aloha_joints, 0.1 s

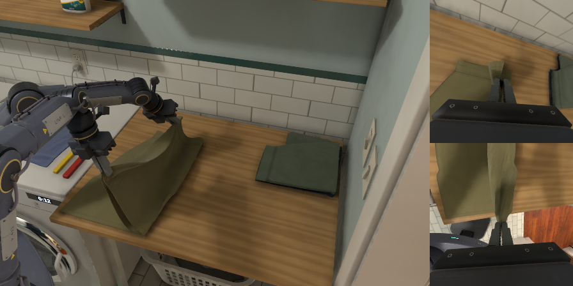R joints -47 26 -10 89 -25 81 13, 417 -46 220, 12 -20 -97, 50 -83 23, 3. L joints -19 58 -11 47 -25 47 57, 761 108 139, 58 4 -82, 49 -82 31, 8. Torso joints 479. Base. Camera 157 -798 927, 51 58 -64, 75 -67 -1
[-0.328, 1.017, -0.200, 0.821, -0.428, 0.815, 1.001, 0.07, -0.826, 0.449, -0.171, 1.559, -0.440, 1.413, 0.230, 0.03, 0.479, 0.000, 0.000, 0.000]

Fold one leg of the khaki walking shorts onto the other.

[-0.328, 1.017, -0.201, 0.820, -0.428, 0.817, 1.001, 0.07, -0.824, 0.448, -0.172, 1.558, -0.439, 1.414, 0.227, 0.05, 0.479, 0.000, 0.000, 0.000]
